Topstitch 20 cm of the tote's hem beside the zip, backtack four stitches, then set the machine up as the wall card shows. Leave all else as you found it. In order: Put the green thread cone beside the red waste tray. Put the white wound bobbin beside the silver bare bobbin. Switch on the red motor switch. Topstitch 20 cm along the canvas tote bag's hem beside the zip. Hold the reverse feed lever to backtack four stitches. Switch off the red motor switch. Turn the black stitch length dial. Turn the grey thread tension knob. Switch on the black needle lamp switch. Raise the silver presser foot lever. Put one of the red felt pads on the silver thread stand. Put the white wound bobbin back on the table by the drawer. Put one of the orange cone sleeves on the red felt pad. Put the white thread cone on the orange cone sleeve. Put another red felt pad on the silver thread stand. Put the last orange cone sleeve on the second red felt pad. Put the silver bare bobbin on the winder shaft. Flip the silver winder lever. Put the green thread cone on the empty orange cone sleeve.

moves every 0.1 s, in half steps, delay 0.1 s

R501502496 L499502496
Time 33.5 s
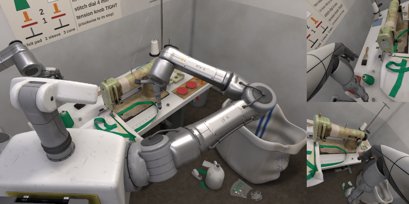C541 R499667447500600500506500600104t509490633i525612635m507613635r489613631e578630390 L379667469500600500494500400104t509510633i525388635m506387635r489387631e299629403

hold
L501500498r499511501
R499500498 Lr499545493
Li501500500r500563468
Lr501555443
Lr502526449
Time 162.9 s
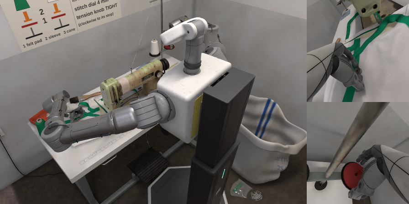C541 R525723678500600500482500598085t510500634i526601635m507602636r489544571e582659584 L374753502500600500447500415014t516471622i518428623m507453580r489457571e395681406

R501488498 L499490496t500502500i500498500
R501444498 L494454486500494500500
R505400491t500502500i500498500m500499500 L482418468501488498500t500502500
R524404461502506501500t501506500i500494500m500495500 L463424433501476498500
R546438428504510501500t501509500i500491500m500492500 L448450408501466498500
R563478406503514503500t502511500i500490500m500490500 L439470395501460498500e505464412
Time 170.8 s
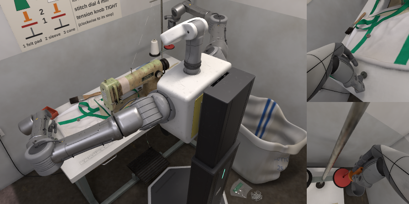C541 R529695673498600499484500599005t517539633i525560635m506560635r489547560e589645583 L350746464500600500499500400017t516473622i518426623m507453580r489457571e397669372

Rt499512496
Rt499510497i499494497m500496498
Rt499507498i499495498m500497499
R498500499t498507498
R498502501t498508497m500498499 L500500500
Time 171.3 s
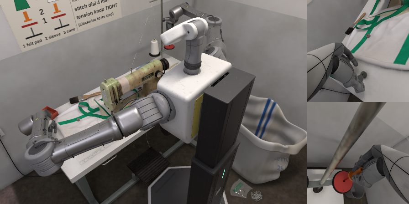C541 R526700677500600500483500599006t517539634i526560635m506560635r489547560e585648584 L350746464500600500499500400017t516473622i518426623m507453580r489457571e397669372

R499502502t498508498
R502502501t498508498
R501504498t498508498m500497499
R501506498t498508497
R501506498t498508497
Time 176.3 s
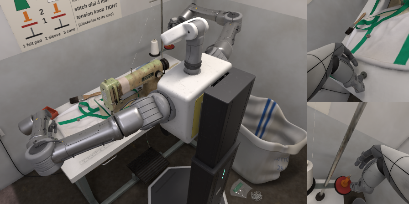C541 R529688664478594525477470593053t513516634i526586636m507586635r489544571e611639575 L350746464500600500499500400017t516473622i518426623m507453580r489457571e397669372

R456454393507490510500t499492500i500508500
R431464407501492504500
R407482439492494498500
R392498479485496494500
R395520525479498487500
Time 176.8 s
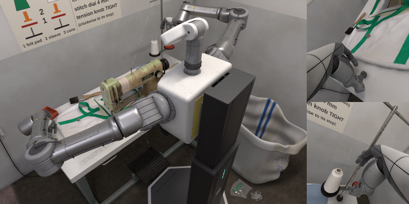C541 R514679642471592527473465590072t511507634i526595636m507595635r489544571e616632571 L350746464500600500499500400017t516473622i518426623m507453580r489457571e397669372

R411540555475500484500
R445558546479502486500
R478562525488502490500
R499536510
R506512502500500500500
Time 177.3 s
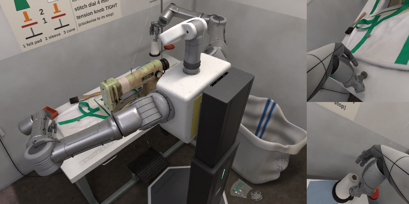C541 R495692651483598508470486594072t511507634i526595636m507595635r489544571e591646582 L350746464500600500499500400017t516473622i518426623m507453580r489457571e397669372

hold
hold
hold
hold
R502498499
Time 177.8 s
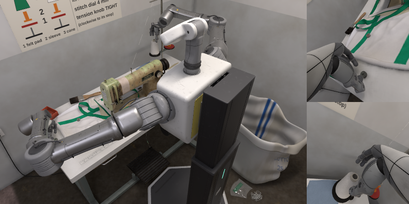C541 R495693651482598509470486594072t511507634i526595636m507595635r489544571e591647583 L350746464500600500499500400017t516473622i518426623m507453580r489457571e397669372

R504498501
R502498501
hold
hold
hold
R502520499
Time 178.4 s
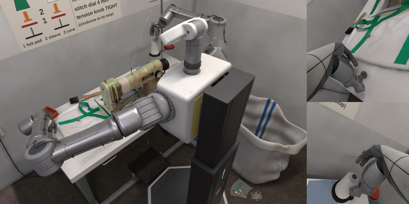C541 R495693651482598509470486594072t511507634i526595636m507595635r489544571e591647583 L350746464500600500499500400017t516473622i518426623m507453580r489457571e397669372

R502544499
R502554499
R502548499
R502534499
R503520497
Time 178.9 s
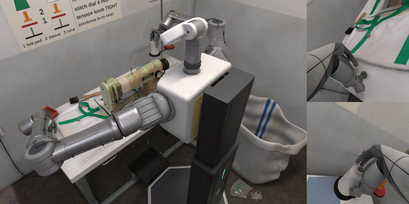C541 R496704652482598509470486594072t511507634i526595636m507595635r489544571e590651583 L350746464500600500499500400017t516473622i518426623m507453580r489457571e397669372

R501508496
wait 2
Rt500502500i500499500m500498500
Rt501505500i500495500m500495500
Rt501509500i500492500m500491500
Rt502511500i500490500m500490500
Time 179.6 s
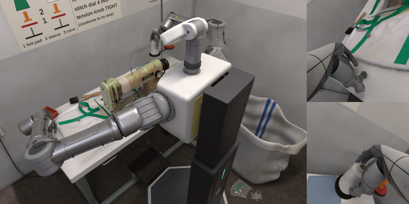C541 R496706651482598509470486594071t512507634i526595636m507594635r489544571e590652583 L350746464500600500499500400017t516473622i518426623m507453580r489457571e397669372

Rt502510500i500489500m500490500
Rt500503500i499498500m500498500
Rt500507499i499499500m500498499r500500497
Rt501513498i499497499m500496498
Rt500513498m500495498r500500497
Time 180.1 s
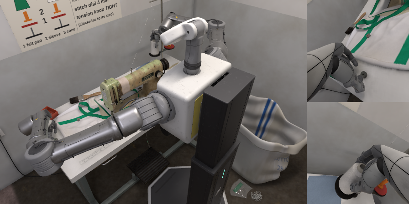C541 R496706651482598509470486594052t513516634i525585636m507585636r489544571e590652583 L350746464500600500499500400017t516473622i518426623m507453580r489457571e397669372

Rt501514498i500492499m500491498r500500497
Rt500513498r500500497
Rt500513498r500500497
Rt500514498r500501497
R502492499t500514498m500492499r500501497
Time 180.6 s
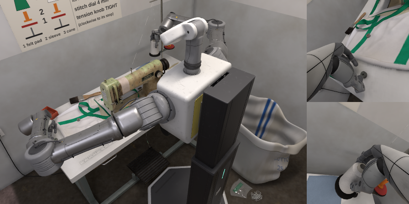C541 R496706651482598509470486594050t513518634i526584635m507584635r489544565e590652583 L350746464500600500499500400017t516473622i518426623m507453580r489457571e397669372

R502468499t500514498r500501497
R501440498t500514498r500501497
R501426498t500514498
R503426497t500514498r500501499
R504426495502500499500t500514498
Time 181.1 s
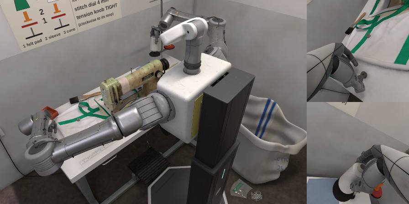C541 R496696651482598509470486594050t513518634i526583635m507584635r489546561e591648583 L350746464500600500499500400017t516473622i518426623m507453580r489457571e397669372

R510426488505502497500t500514498
R535428465516506494500t500514498
R567432441525510493500t500514498
R594440448523510494500t500514498
R607450477514510496500t500514498
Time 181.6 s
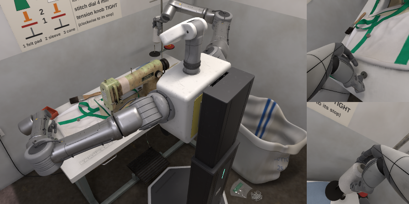C541 R503677645486597521473476593050t513518634i526583635m507584635r489546561e600637579 L350746464500600500499500400017t516473622i518426623m507453580r489457571e397669372

R605466527505508497500t500515498
R591480566498506499500t500515498
R565496598491506504500t500515498
R540510614486504504500t500515498
R510530614484504506500t500515498
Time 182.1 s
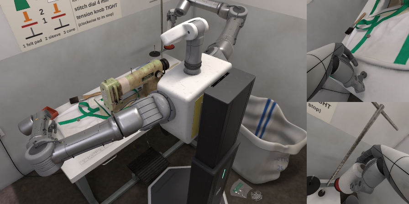C541 R526669652489596527479472594050t513517634i526583635m507584635r489546561e613630572 L350746464500600500499500400017t516473622i518426623m507453580r489457571e397669372

R490550604485504508500t500515498
R481568572488502507500t500515497
R482578539493502504500t500515497
R490574512498502501500t500515498
R498562499t500515498
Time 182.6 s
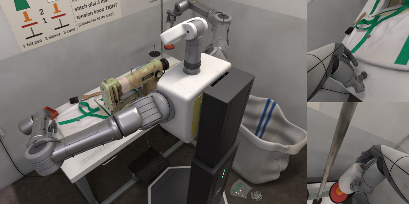C541 R526685678484598511483486598050t513518634i526583635m507584635r489546561e596644581 L350746464500600500499500400017t516473622i518426623m507453580r489457571e397669372

R499536496t500515498
Rt500515498
Rt500515498
Rt500515498i499494499
Rt500515498
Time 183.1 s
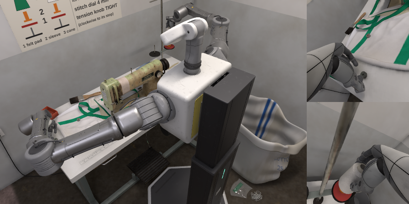C541 R525694678484598511483486598050t513518634i526583635m507584635r489546561e595647581 L350746464500600500499500400017t516473622i518426623m507453580r489457571e397669372

Rt500515498
Rt500515497
R501496496t500515497
Rt500515498
Rt500515498
Rt500515498
Rt500515498
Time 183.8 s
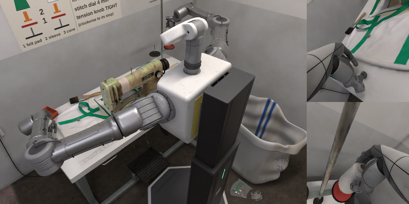C541 R525694678484598511483486598050t513518634i526583635m507584635r489546561e595647581 L350746464500600500499500400017t516473622i518426623m507453580r489457571e397669372

Rt500515498
R503498497t499515498
R506500495t499515498
R503502497t499515498
R501504496t499515498
R501506496t499515497
R501506496t499515497
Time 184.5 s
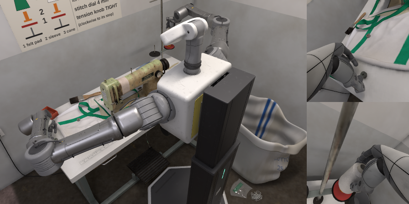C541 R526695678484598511483486598050t513518634i526583635m507584635r489546561e596648581 L350746464500600500499500400017t516473622i518426623m507453580r489457571e397669372

R501506498t499515497
R501504498t499515498
Rt499515498
Rt499515498
Rt499515498i500494500
Rt499515498
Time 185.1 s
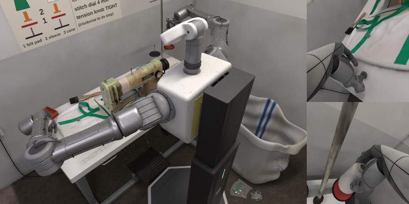C541 R526697678484598511483486598050t513518634i526583635m507584635r489546561e596648581 L350746464500600500499500400017t516473622i518426623m507453580r489457571e397669372

R501508496t499515498
R501532496t499515498
R501540498t499515498
R501528498t499515498
R501514496t499507499i500497499m500496499
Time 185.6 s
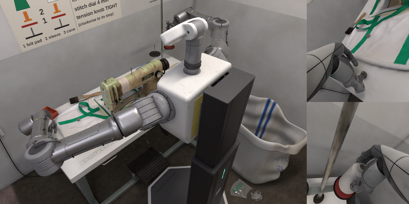C541 R526703678484598511483486598050t513518634i526583636m507584635r489546561e595651581 L350746464500600500499500400017t516473622i518426623m507453580r489457571e397669372

Rt500500499i500499500m500499500
Rt500499500i500501500m500501500
R501498498
Rt500499500i500501500m500501500
Rt500499500i500501500m500501500
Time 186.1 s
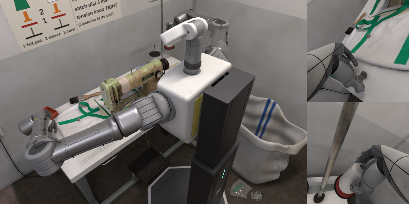C541 R526705678484598511483486598053t513516634i526585636m507586636r489546561e595652581 L350746464500600500499500400017t516473622i518426623m507453580r489457571e397669372

Rt499495500i500506500m500505500
Rt499494500i499508500m500508500r500498505
Ri499506500m500506500r500497507
Rm500502500r500498508
Rr500499506
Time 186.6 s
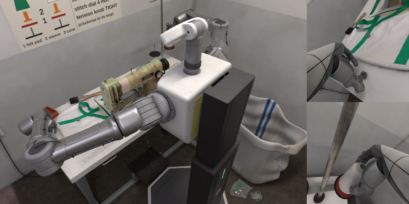C541 R526705678484598511483486598067t512510634i526592636m507593636r489544566e595652581 L350746464500600500499500400017t516473622i518426623m507453580r489457571e397669372

hold
Rr500500502
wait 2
R502444492t499497500i500504500m500504500
R506398479498498499500t499493500i500507500m500507500
R516408438497492497500t498490500i500510500m500510500
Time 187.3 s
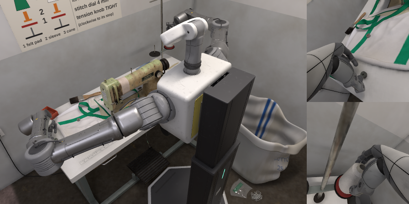C541 R526701678484598511483486598068t512509634i526593636m507593636r489543571e596650581 L350746464500600500499500400017t516473622i518426623m507453580r489457571e397669372

R526448397495486494500t499492500i500508500m500508500
R532480378493482494500t499495500
R531496374492482493500
R528512375490480493500
R526524374490478493500
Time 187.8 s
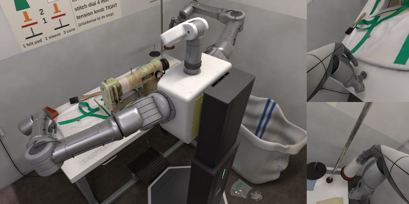C541 R532688652488599507471490595089t510498634i526604636m507604636r489543571e615635571 L350746464500600500499500400017t516473622i518426623m507453580r489457571e397669372

R521538377491476495500
R517550380493474496500
R512560382493472496500
R507564383493470496500
R505560383495466496500
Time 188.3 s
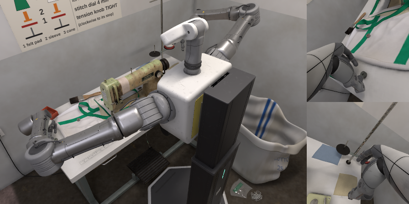C541 R537697623492600501453496588090t510498634i526604636m507604636r489543571e627622559 L350746464500600500499500400017t516473622i518426623m507453580r489457571e397669372

R506560381495464496500
R506558381497464497500
R508558381499462498500
R508560381499458498500
R507566383501456498500
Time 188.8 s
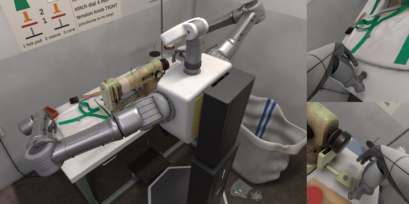C541 R539715588497600497425499566090t510498634i526604636m507604636r489543571e630617555 L350746464500600500499500400017t516473622i518426623m507453580r489457571e397669372

R506574393502454499500
R507578410503456497500
R505578439502466499500
R503574461502478499500
R504546480
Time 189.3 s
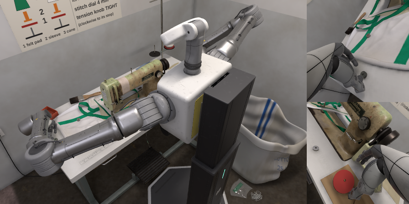C541 R540735564499600500406500533090t510498634i526604636m507604636r489543571e629626560 L350746464500600500499500400017t516473622i518426623m507453580r489457571e397669372

R502514492500498500500
hold
hold
R502524501
R503550503
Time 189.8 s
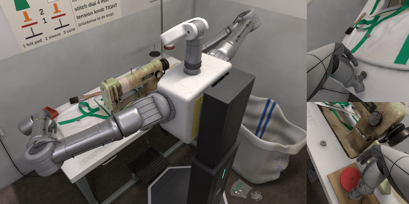C541 R541741562500600500404500529090t510498634i526604636m507604636r489543571e628632561 L350746464500600500499500400017t516473622i518426623m507453580r489457571e397669372

R503544503
R502524501e491522510
R501508496
hold
hold
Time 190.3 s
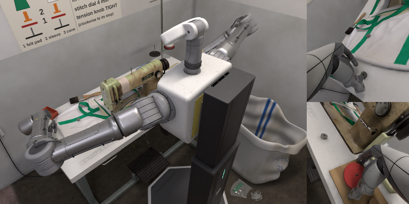C541 R541749562500600500404500529090t510498634i526604636m507604636r489543571e627639564 L350746464500600500499500400017t516473622i518426623m507453580r489457571e397669372

Rt500501500m500499500
Rt501504500i500496500m500495500
Rt501508500i500493500m500492500
Rt502510500i500490500m500490500
Rt502510500i500490500m500495500
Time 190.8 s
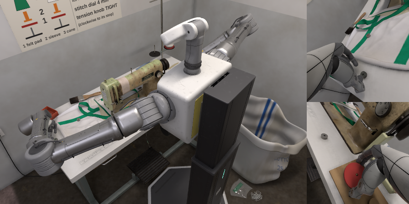C541 R541749562500600500404500529078t511504634i526599636m507598636r489543571e627639564 L350746464500600500499500400017t516473622i518426623m507453580r489457571e397669372

Rt501504500i500497500m500495500
Rt500502500i500501500m500499500
Rt500506500i499499500m500497499r500500499
Rt500511500i499496500m500495499r500500497
Rt500512500
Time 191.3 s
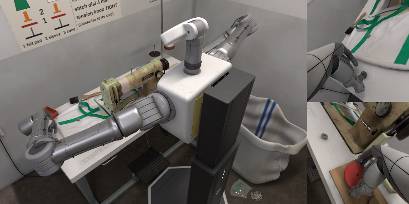C541 R541749562500600500404500529072t511507634i526596636m507594635r489543570e627639564 L350746464500600500499500400017t516473622i518426623m507453580r489457571e397669372

Rt500512500i500494500m500493499r500500497
Rt500512500r500500497
Rt500512500r500500497
Rt500512500r500500497
Rt500512500r500501497
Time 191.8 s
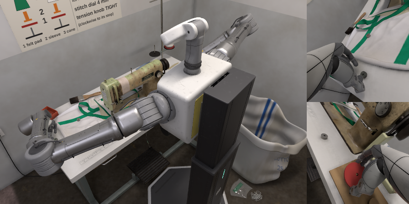C541 R541749562500600500404500529070t512508634i526595636m507594635r489543565e627639564 L350746464500600500499500400017t516473622i518426623m507453580r489457571e397669372

Rt500512500r500501497
Rt500512500r500501497
R502500501t500512499r500501498
R502502501t500512499
Rt500512499r500502499
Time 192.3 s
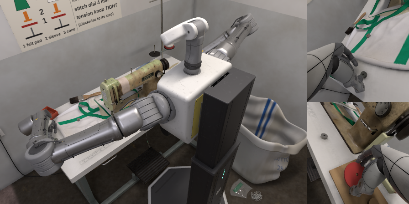C541 R541749563500600500404500529070t512508634i526595636m507594635r489545561e627639564 L350746464500600500499500400017t516473622i518426623m507453580r489457571e397669372

Rt500512500
Rt500512500
Rt500512500
R502490501t500512500
R501474504501502498500t500512500
R499456531501512496500t500512500i499495500
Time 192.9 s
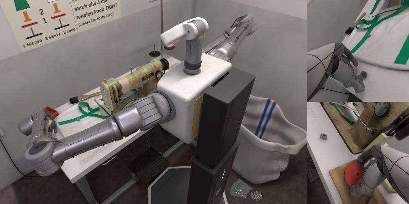C541 R541748563500600500404500529070t512508634i526595636m507594635r489547560e627638564 L350746464500600500499500400017t516473622i518426623m507453580r489457571e397669372

R496442570502528494500t500512500
R493434596505538491500t500512500m500493500
R484432604505542491500t500512500
R475430601504542493500t500512500
R466428596506540495500t500512499
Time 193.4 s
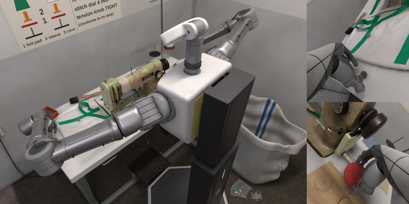C541 R539732585507600501417505556070t512508634i526595636m507594636r489547560e627630563 L350746464500600500499500400017t516473622i518426623m507453580r489457571e397669372

R458424594507540496500t500512499
R451424590507540496500t500512499
R444426586507538498500t500512500
R436428583506538500500t500512500
R432432582506538502500t500512500
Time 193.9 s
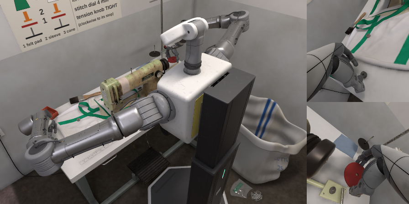C541 R526712610511599502443505582070t512508634i526594636m507594636r489547560e619635569 L350746464500600500499500400017t516473622i518426623m507453580r489457571e397669372

R428436583507538504500t500512500
R425444586507538504500t500512500
R424454590505538506500t500512500
R426470595504536507500t500512499
R433488601504534509500t500512499
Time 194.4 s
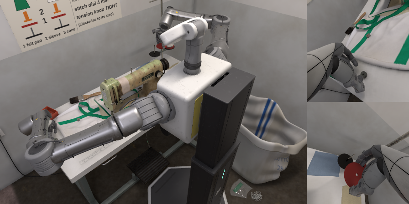C541 R506698633507600500476502597070t512508634i526594636m507594636r489547560e595645581 L350746464500600500499500400017t516473622i518426623m507453580r489457571e397669372

R446514591503530511500t500512499
R467542563504524509500t500512500
R485546537505516506500t500512500
Rt500512500
R501506502t500512500
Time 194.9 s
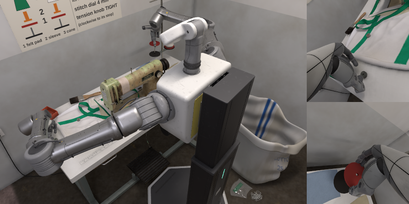C541 R495703651500600498497502600070t512508634i526594636m507594636r489547560e575652585 L350746464500600500499500400017t516473622i518426623m507453580r489457571e397669372

R502500499t500512500
Rt500512500
R500500500t499512500
R499500502t499512499
R500502500t499512499
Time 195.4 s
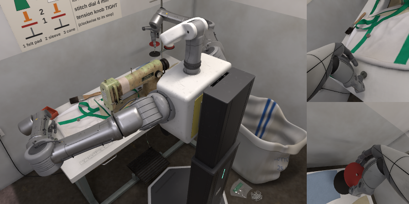C541 R495704652500600500497500600070t512508634i526594636m507594636r489547560e574653585 L350746464500600500499500400017t516473622i518426623m507453580r489457571e397669372

R501504498t499512499
R501504498t499512500
R502504499t499512500
R502506499t499512500
R502506499t499512500
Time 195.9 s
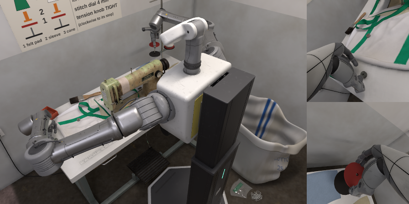C541 R495706652500600500497500600070t512508634i526594636m507594636r489547560e574653585 L350746464500600500499500400017t516473622i518426623m507453580r489457571e397669372

Rt499512500
R501500498t499512499
Rt499512499
Rt499512499
R502498499t499512500
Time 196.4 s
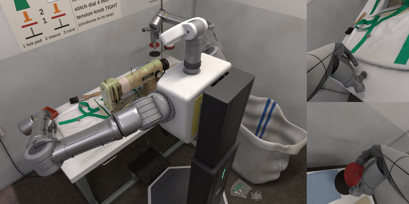C541 R495707652500600500497500600070t512508634i526594636m507594636r489547560e574654585 L350746464500600500499500400017t516473622i518426623m507453580r489457571e397669372

R502508499t499512500
R502526499t499512500
R502540499t499512500
R502544499t499512500
R501542498t499512499
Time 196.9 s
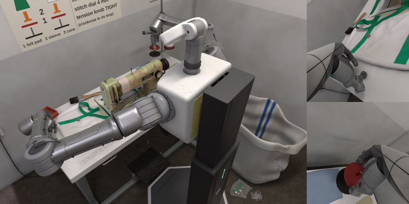C541 R495712652500600500497500600070t512508634i526594636m507594636r489547560e574656585 L350746464500600500499500400017t516473622i518426623m507453580r489457571e397669372

R501540498t499512499
R503536497t499512499
R502526499t499512500
R502514499t499506500i499497500m500497500
Rt500500501i500499500m500499500
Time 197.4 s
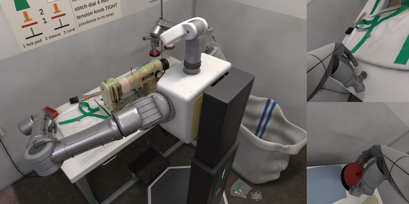C541 R495723652500600500497500600070t512508634i526594636m507594636r489547560e573660585 L350746464500600500499500400017t516473622i518426623m507453580r489457571e397669372

Rt500499500i500501500m500501500
Rm500501500
Ri500502500m500502500
Rt500499500i500502500
Rt499495500i500505500m500505500
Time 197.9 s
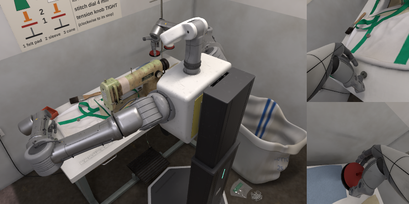C541 R495723652500600500497500600074t511506634i526596636m507595636r489547560e573661585 L350746464500600500499500400017t516473622i518426623m507453580r489457571e397669372

Rt499494500i500506500m500506500r500498505
Rt499496500i500504500r500497507
Rt500499500i500501500r500497507
Rr500499506
hold
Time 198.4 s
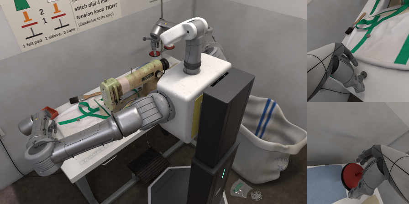C541 R495723652500600500497500600085t510500634i526602636m507601636r489544567e573661585 L350746464500600500499500400017t516473622i518426623m507453580r489457571e397669372

Rr500500503
hold
hold
R501442498
R504394493t500502500i500499500m500499500
R524402459495504503500t501505500i500495500m500495500
